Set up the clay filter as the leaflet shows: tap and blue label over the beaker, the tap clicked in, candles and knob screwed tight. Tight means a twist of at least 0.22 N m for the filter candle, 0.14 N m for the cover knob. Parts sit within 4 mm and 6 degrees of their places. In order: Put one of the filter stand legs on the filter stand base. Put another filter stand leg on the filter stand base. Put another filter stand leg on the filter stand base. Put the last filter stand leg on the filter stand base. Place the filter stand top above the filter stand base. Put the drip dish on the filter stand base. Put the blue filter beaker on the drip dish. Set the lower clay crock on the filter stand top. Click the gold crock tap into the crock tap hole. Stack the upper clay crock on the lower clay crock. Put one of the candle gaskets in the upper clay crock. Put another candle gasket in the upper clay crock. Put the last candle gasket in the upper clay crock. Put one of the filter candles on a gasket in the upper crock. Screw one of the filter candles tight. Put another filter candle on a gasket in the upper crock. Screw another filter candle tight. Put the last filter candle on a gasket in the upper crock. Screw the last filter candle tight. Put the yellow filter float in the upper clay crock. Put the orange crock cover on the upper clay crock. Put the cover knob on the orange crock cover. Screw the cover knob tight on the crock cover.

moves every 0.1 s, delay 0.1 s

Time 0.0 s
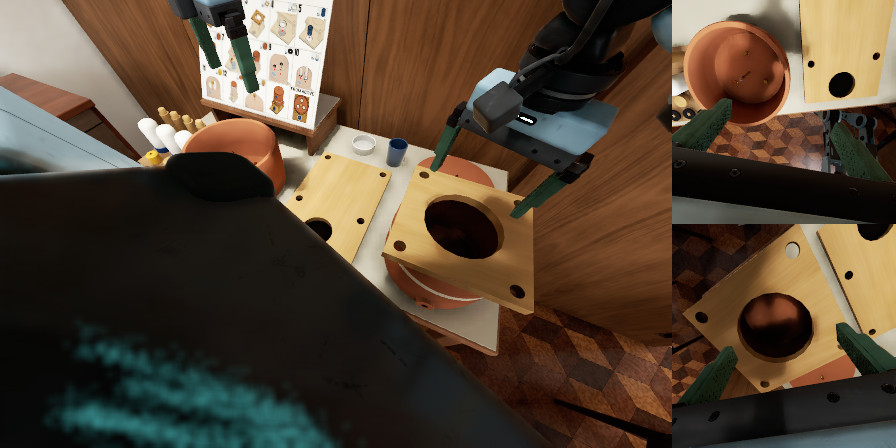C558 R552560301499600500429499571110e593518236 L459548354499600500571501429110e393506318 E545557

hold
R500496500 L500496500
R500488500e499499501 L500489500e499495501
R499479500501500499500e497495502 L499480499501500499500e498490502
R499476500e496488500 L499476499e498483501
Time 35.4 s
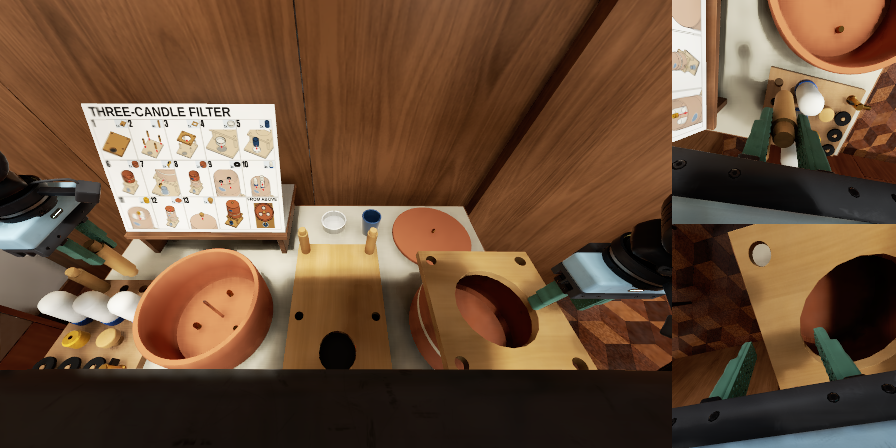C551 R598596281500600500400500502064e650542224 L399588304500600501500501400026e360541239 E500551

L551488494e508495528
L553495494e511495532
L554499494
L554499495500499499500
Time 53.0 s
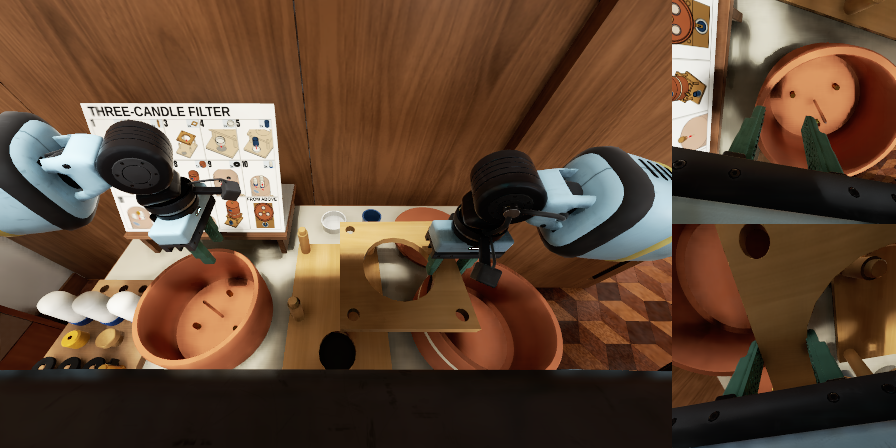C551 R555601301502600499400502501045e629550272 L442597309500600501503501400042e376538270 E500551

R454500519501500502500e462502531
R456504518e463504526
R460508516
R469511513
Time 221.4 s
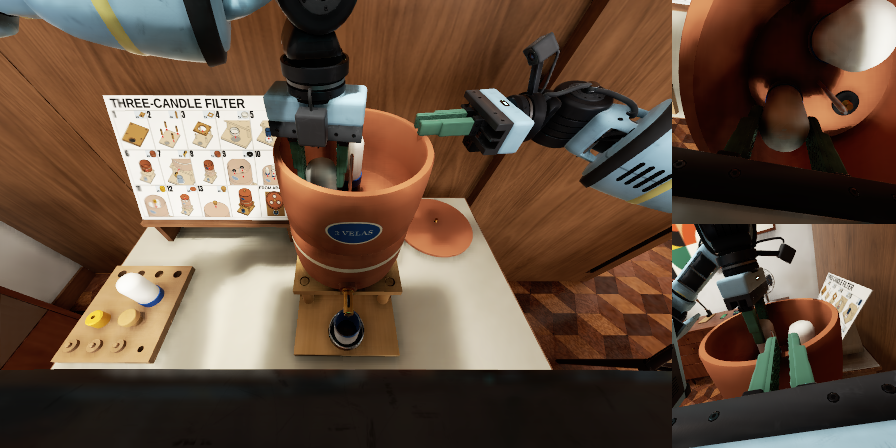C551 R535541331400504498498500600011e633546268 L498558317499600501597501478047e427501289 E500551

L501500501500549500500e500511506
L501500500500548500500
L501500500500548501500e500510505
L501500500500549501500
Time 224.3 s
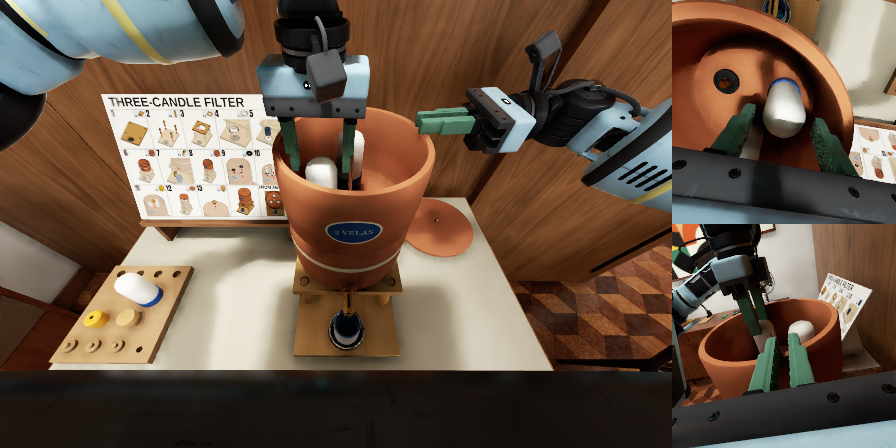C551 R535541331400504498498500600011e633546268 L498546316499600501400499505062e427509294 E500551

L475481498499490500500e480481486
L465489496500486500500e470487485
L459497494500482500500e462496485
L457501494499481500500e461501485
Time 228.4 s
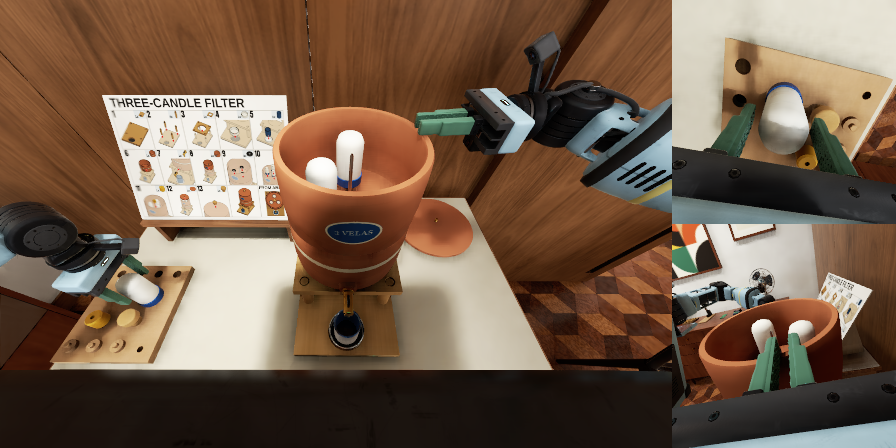C551 R535541331400504498498500600011e633546268 L388623302500600500499500400054e359545234 E500551

hold
L500498500
L500491500
L501481501
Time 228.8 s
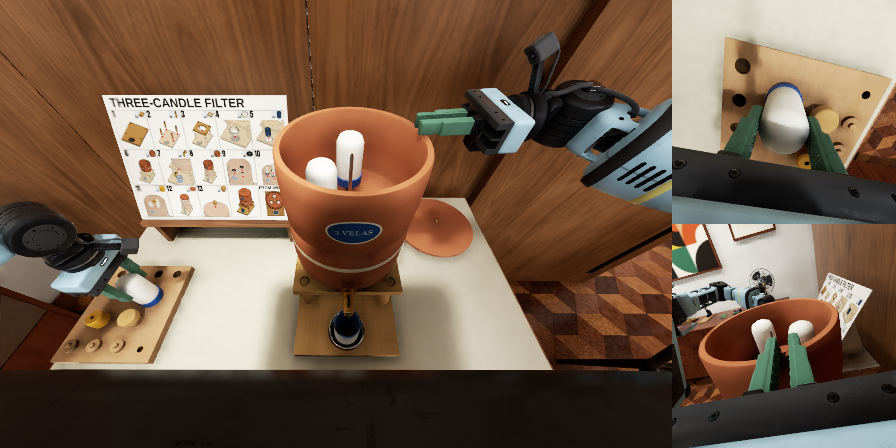C551 R535541331400504498498500600011e633546268 L388623301500600500499500400047e359545234 E500551

L504470502500498500500
L509461502500495500500
L520458503500491500500
L529459504500487500500e502489514
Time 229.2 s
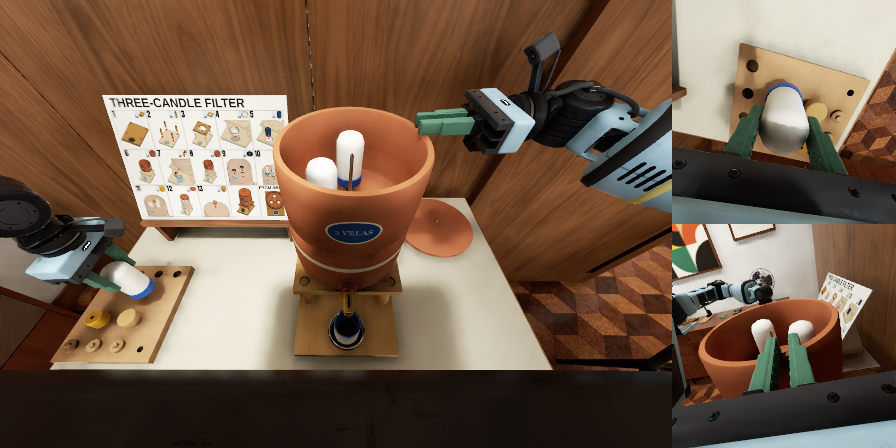C551 R535541331400504498498500600011e633546268 L391608302500600500504500400047e359543233 E500551

L534461505499485500500e504486520
L537462505499483500500
L539463505499482500500
L539462505500482499500
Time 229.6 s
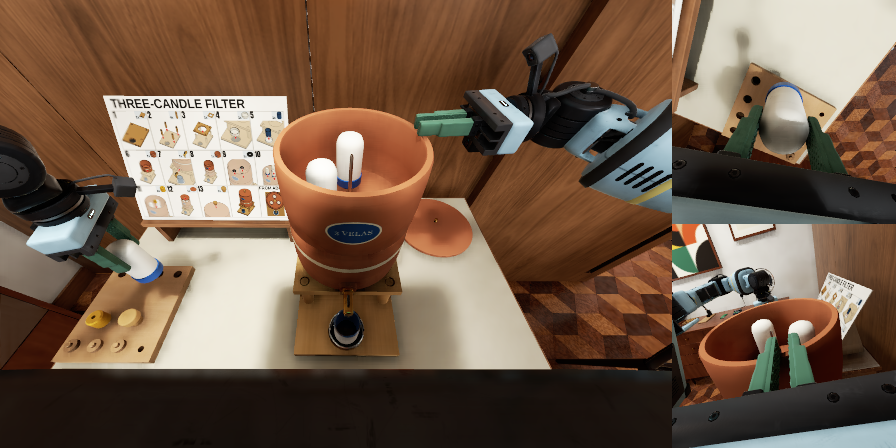C551 R535541331400504498498500600011e633546268 L407591304500600500528500404047e360539241 E500551

L538462505500483499500
L538462506500483500500e516478529
L538462506500482500500e518475529
L539462506500482499500e520475528
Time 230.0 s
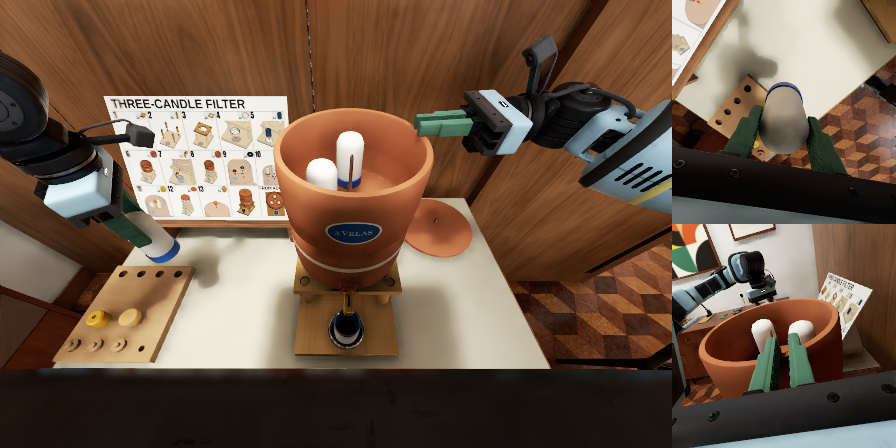C551 R535541331400504498498500600011e633546268 L426572307500600501556501417047e368528257 E500551

L538462505500482499500e523475527
L538461506500483500500e525471525
L538463506499483500500e527473524
L538462506500482500500e530471521
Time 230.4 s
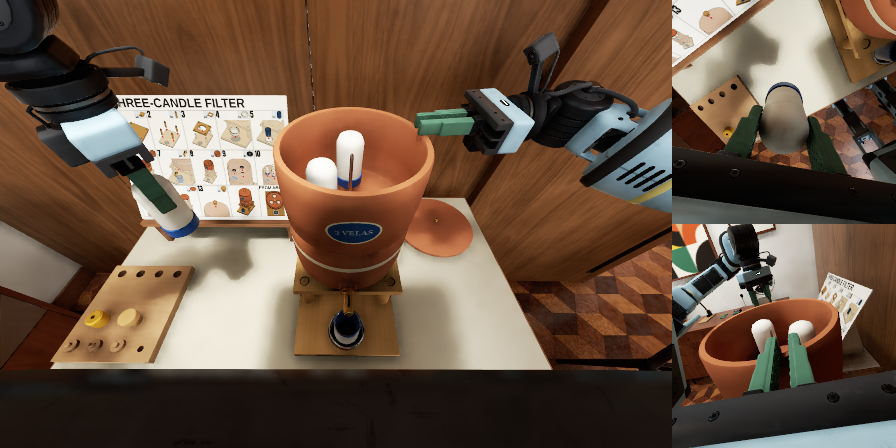C551 R535541331400504498498500600011e633546268 L441557309500600501574501432047e376519266 E500551

L538463505500482500500e532471518
L538462505500482500500e533471515
L538462506500482499500e535472513
L539463506500483499500e538472511
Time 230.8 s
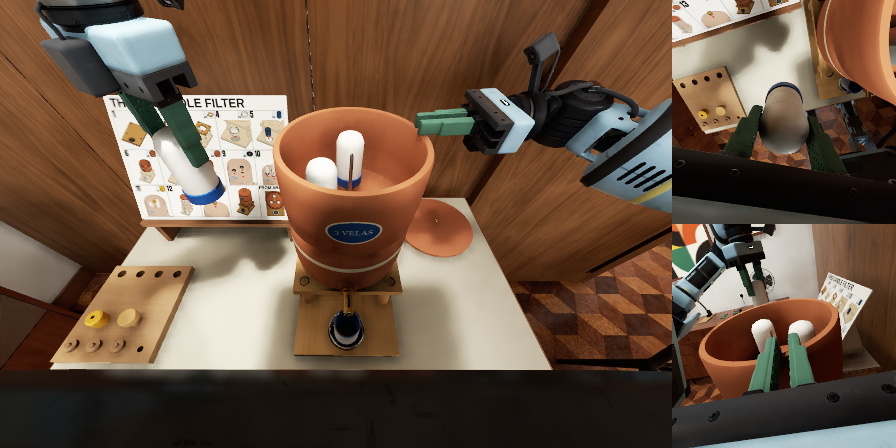C551 R535541331400504498498500600011e633546268 L458540311499600500590501456047e391506274 E500551

L539466506500483500500e539474509
L538469506500482500500e540476507
L539478506500482500500e539481506
L539488506501482500500e538485505
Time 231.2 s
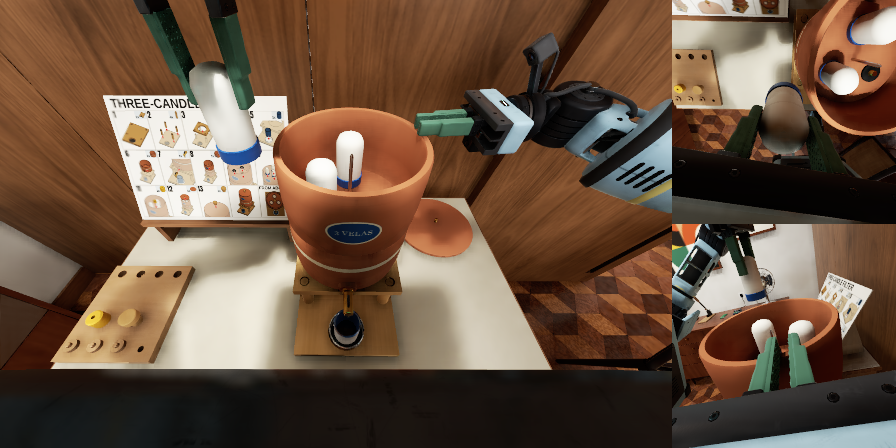C551 R535541331400504498498500600011e633546268 L475525313500600500598500482047e408494278 E500551

L539495506501482500500e537489505
L540499506500482500500e537492505
L540502506500482500500e538494505
L540504506500482500500e538497504
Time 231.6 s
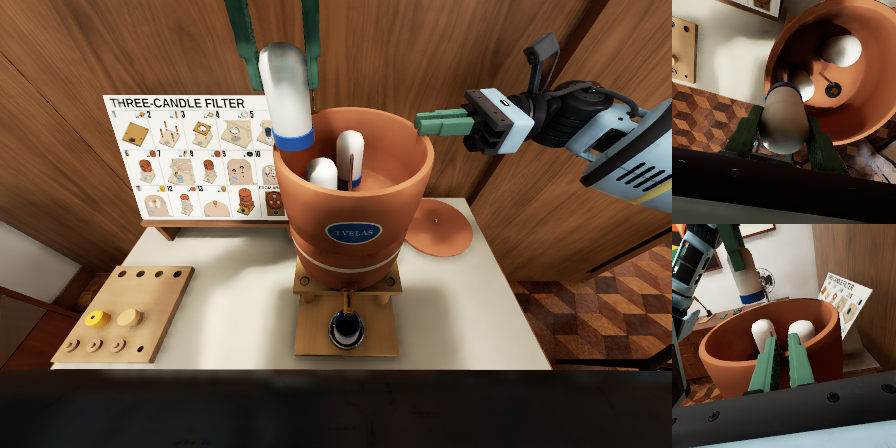C551 R535541331400504498498500600011e633546268 L493523315499600500600501510047e425489280 E500551

L540506506500482499500e538499503
L540507506500482499500e538501502
L538509505501482500500e537502501
L534512505501484500500e534505502
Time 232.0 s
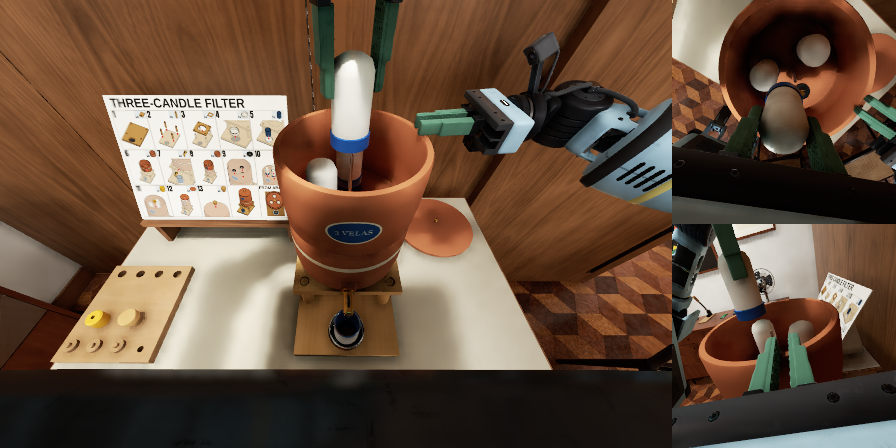C551 R535541331400504498498500600011e633546268 L510526318499600500593501537047e443488282 E500551

L525513504500489500500e524506501
L515512503500493500500
L506507502
hold
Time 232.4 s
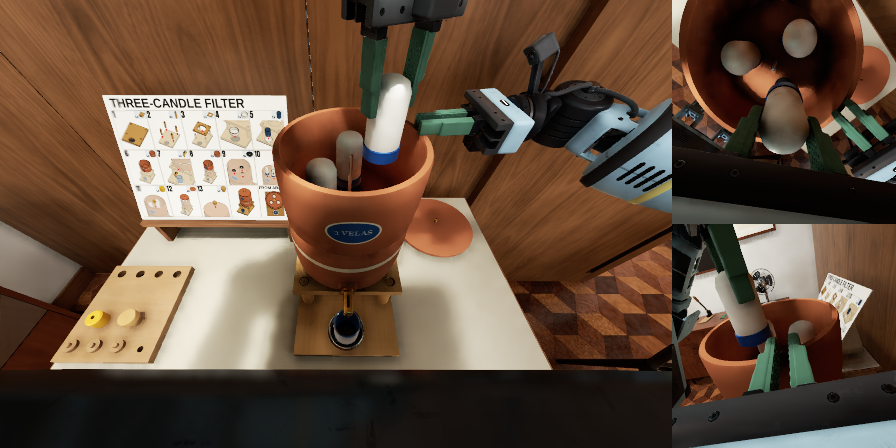C551 R535541331400504498498500600011e633546268 L520531319499600501586501551047e454490282 E500551

L500500500
hold
hold
hold
L500507499
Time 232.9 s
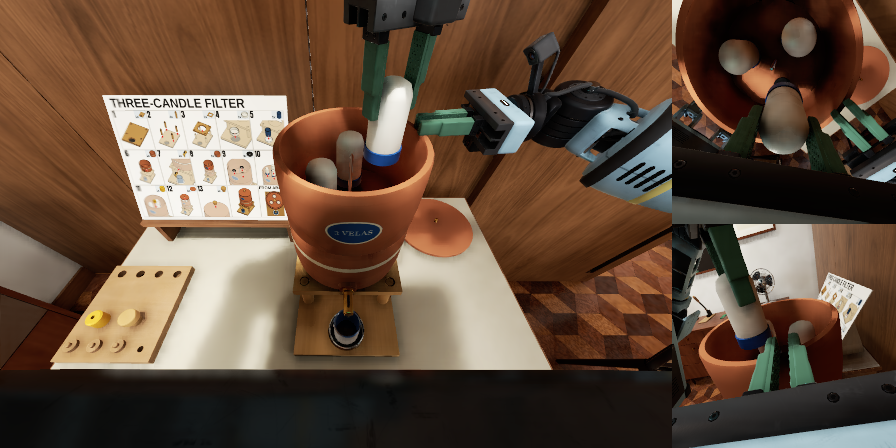C551 R535541331400504498498500600011e633546268 L520532319499600501586501551047e454490282 E500551

L501515498
L502523498
L502528498
L502530497499499500500e496507506
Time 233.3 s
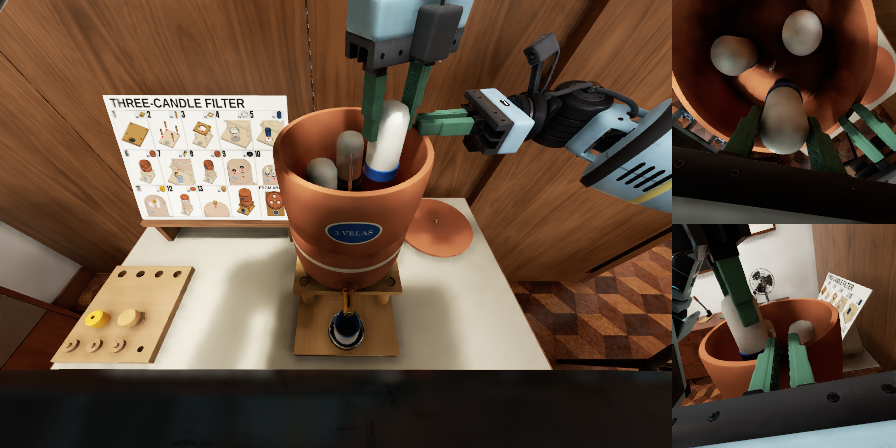C551 R535541331400504498498500600011e633546268 L521540318499600501586501551047e453492284 E500551

L502529497e498506505
L502523497
L502517498
L501509499
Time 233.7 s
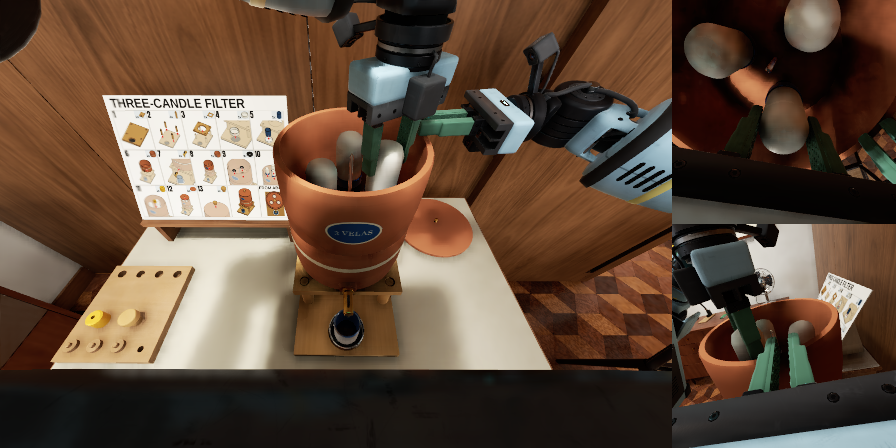C551 R535541331400504498498500600011e633546268 L521551316499600500585501552047e451495286 E500551

L500503500
hold
hold
L500502500
L501505501
